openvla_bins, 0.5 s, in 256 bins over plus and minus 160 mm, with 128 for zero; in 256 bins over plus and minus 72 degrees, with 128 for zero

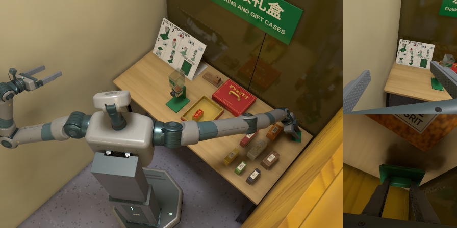R 826 133 1954, 62 53 58, 28 -84 47, 43. L -633 -227 1574, 57 -48 67, 82 30 -48, 128. Base. Camera 1848, -4 -50 -87

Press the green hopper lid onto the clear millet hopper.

103 95 87 128 128 128 67 128 128 128 128 128 128 255 128 128 128
